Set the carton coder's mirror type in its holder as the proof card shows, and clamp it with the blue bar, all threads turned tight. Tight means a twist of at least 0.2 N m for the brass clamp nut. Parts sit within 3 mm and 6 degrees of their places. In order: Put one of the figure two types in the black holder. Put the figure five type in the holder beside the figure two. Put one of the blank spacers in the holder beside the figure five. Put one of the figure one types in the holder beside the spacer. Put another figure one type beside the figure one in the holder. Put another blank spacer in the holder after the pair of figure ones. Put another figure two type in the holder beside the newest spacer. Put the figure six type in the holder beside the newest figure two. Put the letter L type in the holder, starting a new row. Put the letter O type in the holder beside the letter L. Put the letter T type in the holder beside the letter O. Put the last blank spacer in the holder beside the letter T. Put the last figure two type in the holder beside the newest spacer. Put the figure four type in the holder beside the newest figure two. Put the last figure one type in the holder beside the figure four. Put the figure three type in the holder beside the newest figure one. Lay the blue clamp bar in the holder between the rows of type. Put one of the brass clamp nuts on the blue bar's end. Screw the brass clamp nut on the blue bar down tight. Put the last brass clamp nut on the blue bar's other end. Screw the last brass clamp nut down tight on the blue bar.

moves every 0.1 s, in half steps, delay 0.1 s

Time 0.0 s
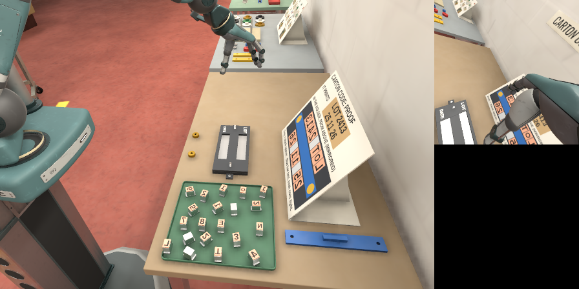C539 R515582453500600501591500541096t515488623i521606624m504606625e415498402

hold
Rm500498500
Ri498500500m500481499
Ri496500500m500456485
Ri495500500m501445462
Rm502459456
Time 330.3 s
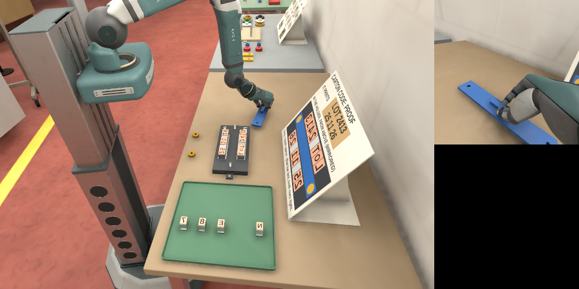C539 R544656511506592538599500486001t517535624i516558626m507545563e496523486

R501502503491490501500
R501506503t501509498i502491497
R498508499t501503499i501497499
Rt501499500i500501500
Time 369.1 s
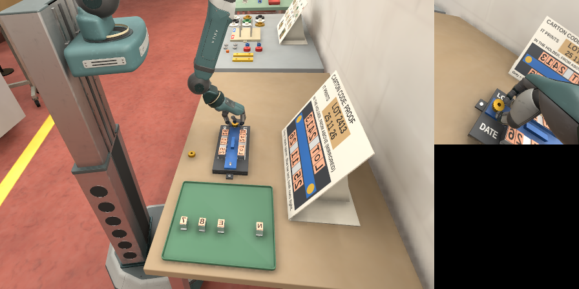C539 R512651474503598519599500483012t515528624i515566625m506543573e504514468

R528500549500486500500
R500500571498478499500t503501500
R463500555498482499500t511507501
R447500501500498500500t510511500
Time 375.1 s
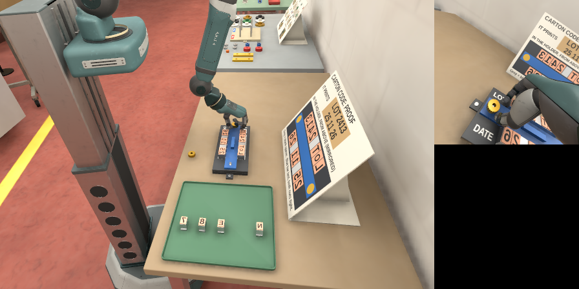C539 R515652473503598519599500483017t514524624i515568625m506543574e504515466

R482498566501480498500i500501500
R450498530501490498500t511511500
R446500467500508500500
R473500428502522501500t501501500
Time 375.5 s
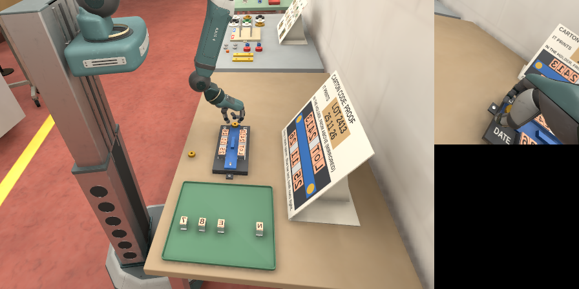C539 R509652482501598518600500493016t516525624i515568625m506543574e503515475

R517502436501520503500t499500500i499497500
R549502472i500490499
R552500528498492499500i500496500
R525500565498482499500i500499500
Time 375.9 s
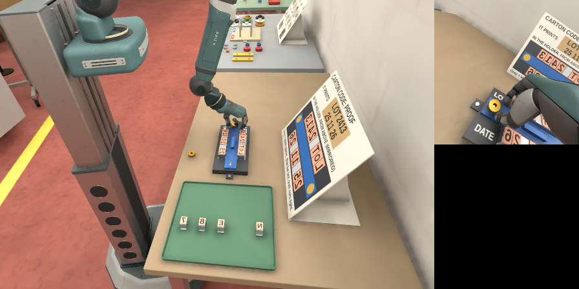C539 R514652473503598519599501483017t514524625i515569625m506543574e504515466

R483500558501482498500
R454500525t510510499
R450500473500506500500t504506499
R476500437500518500500t501501500
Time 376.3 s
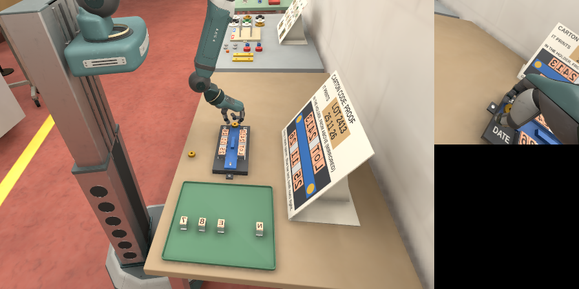C539 R509652481501598518600500492016t516525624i516569625m506543574e503515474

R517502442499518502500t499499500
R547502471i499491499
R551500525500494500500
R524500563500484500500i500499500
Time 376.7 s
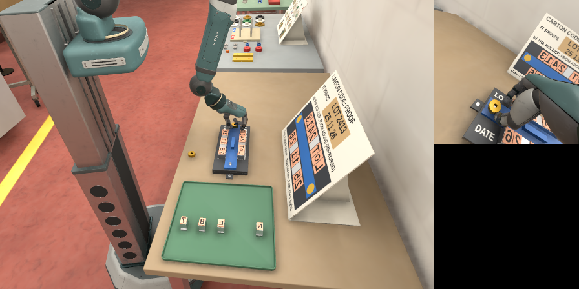C539 R514652473503598519599500484018t514524624i515568625m506543574e504515466

R484498556501484498500t505505500
R454500525501492498500t509511500
R450500473500506500500t503506500
R471500440500518500500t501501500
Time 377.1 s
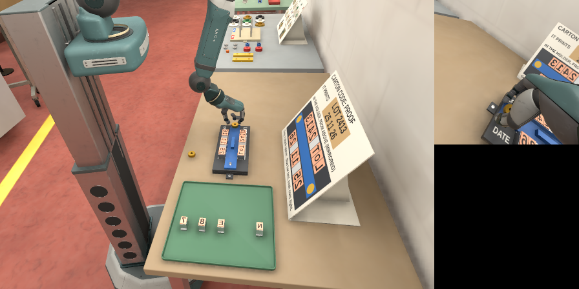C539 R509652481501598519600500492015t516526624i515568626m506543574e503515474

R501502452t499499500
R520502484i499490498
R522500503i500494499
R511500504i500499500
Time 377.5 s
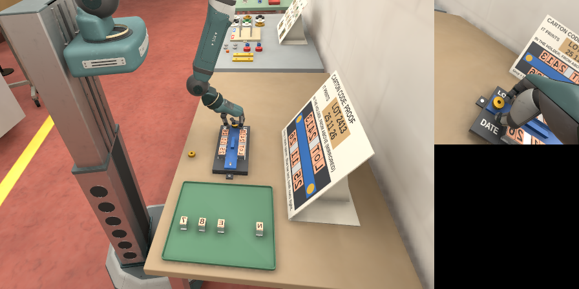C539 R511652475503598519599500485015t515525624i515568625m506543574e504516468

hold
Ri500501500
hold
hold
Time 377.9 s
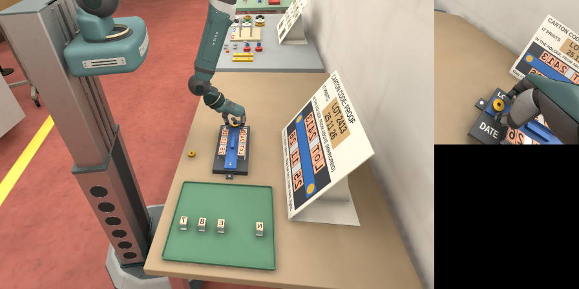C539 R512652475503598519599500485016t515525624i515568625m506543574e504516468

hold
hold
R496500501500500500500
hold
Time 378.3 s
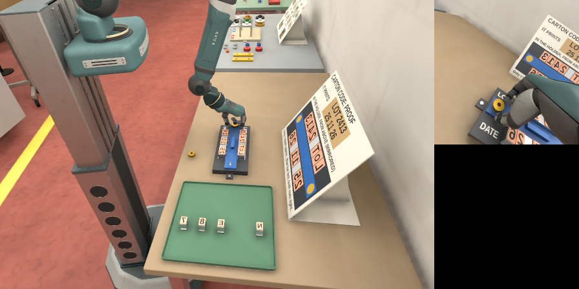C539 R512652475503598519599500485016t515525624i515568625m506543574e504516468

R513500492500504500500
R532498487
R532498519500496500500
R517500556500484500500
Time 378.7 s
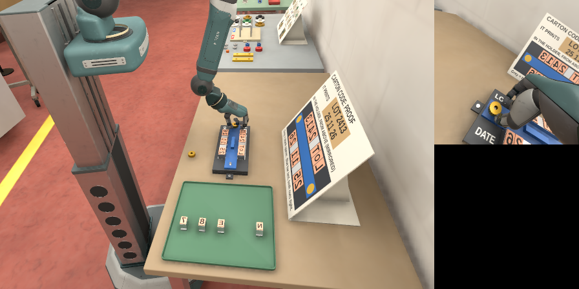C539 R515652474503598519599500483019t514522625i515568625m506543574e504515466

R481500557500482500500t505506500
R453500529t510511499
R450500473500506500500t504507499
R476500437501518498500t501501500
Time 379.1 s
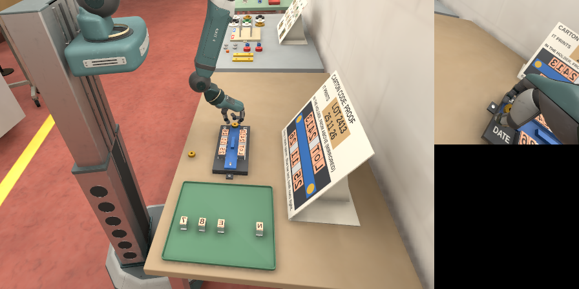C539 R509652482501598518600501492015t516526624i515568625m506543574e503515474

R517502442502518501500t499499500
R547502473i500491499
R551500525500494500500t499499500i500497500
R524500561500482500500i500499500
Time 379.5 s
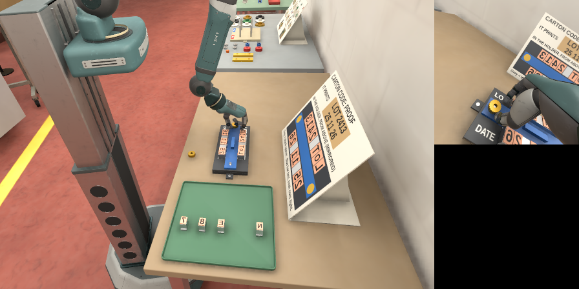C539 R514652473503598519599500483017t514524624i515568625m506543574e504516466

R484498556500482500500t506504500
R454500525t510511500
R450502473500506500500t504506500
R476500437501518498500t501501500
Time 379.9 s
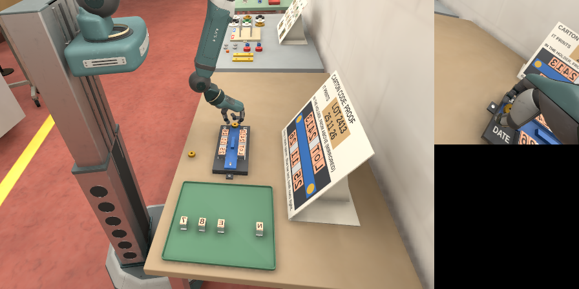C539 R509652481501598519600501492016t516525624i516568625m506543574e503515474

R517500442500518500500t499499500
R547500471i499491499
R549500523500494500500
R524500561499484502500i500499500
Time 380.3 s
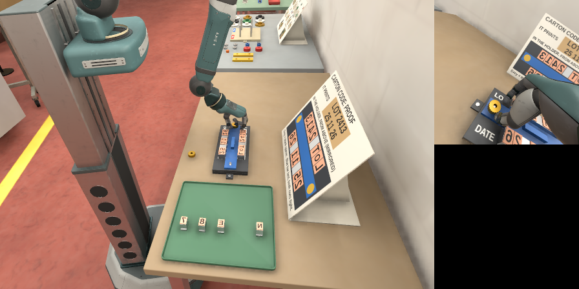C539 R514652473503598519599500483018t514523624i515568626m506543574e504516466

R483498558500484500500t506504500
R453498527501492498500t510510500
R450502473500506500500t504506500
R474500439500518500500t500502500
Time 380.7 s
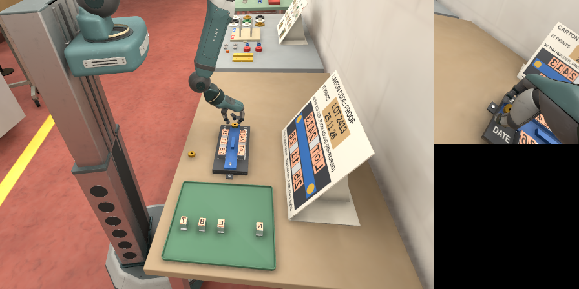C539 R509652481501598519600500492016t516525625i516568626m506543574e503515474

R502502450t499500500
R519500481i499490499
R523500501i499494499
R511500504i499499500
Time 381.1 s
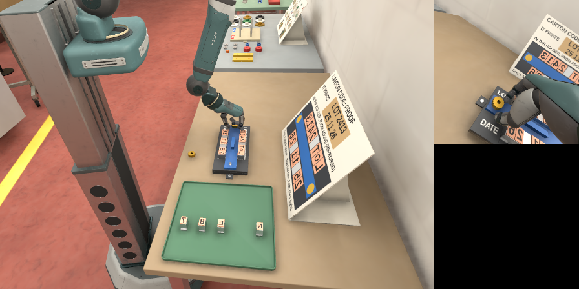C539 R511652474503598519599500484015t516526625i515568626m506543574e504516468

Ri500501500
hold
hold
hold
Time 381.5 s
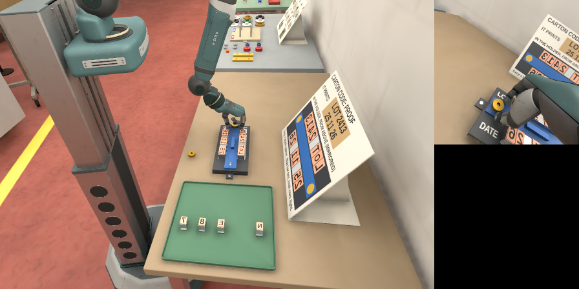C539 R512652474503598519599500484015t516526625i515568626m506543574e504516468

R501496503500498500500t500496500i500503500
R501490504
R500480506500498500500
R499472508500498500500t500497500i500503500
